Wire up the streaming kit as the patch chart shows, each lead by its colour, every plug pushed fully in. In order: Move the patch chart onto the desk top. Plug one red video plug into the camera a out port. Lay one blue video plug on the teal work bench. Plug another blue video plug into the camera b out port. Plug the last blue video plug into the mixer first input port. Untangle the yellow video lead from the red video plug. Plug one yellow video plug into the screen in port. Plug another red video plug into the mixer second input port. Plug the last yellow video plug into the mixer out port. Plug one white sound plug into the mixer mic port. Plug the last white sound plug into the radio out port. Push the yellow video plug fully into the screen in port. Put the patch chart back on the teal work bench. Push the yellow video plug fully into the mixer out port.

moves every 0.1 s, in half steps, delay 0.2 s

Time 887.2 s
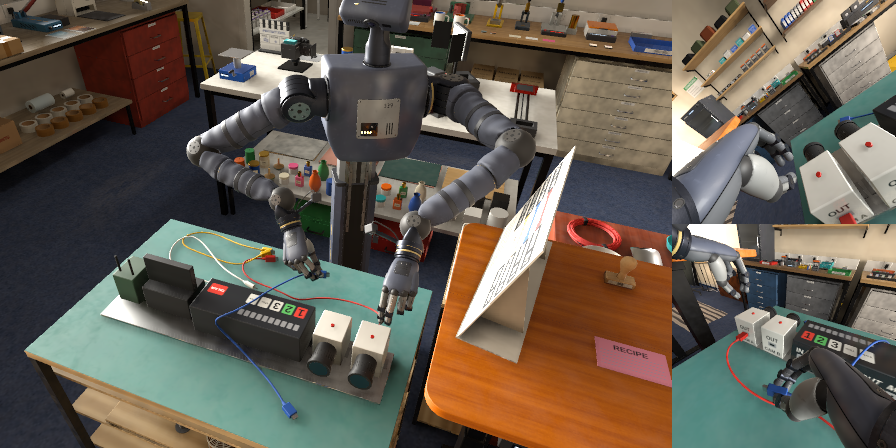C537 R499719488554584493488500401006t515537624i524558625m507558625r490542556l478541551e410668561 L539700431489594467529535589016t515468624i523438626m506438625r491460566l479461560e617627502

R506560519
R502550506
R500532500
R499512498
R500502500
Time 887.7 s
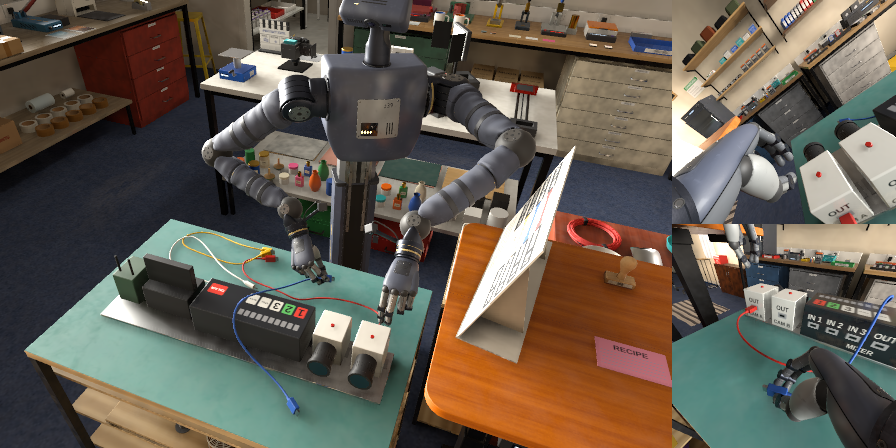C537 R503735499554584493488500401006t515537624i524558625m507558625r490542556l478541551e417677574 L539700431489594467529535589016t515468624i523438626m506438625r491460566l479461560e617627502

hold
hold
hold
hold
hold
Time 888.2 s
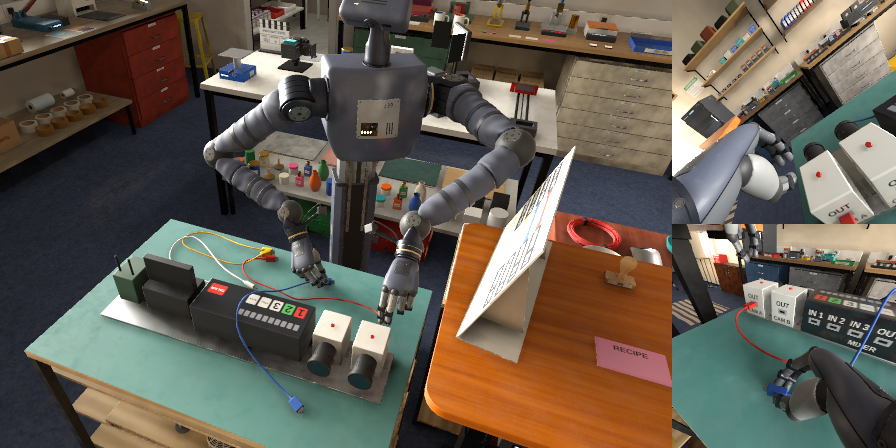C537 R502738499554584493488500401006t515537624i524558625m507558625r490542556l478541551e417677574 L539700431489594467529535589016t515468624i523438626m506438625r491460566l479461560e616627502

hold
hold
hold
hold
hold
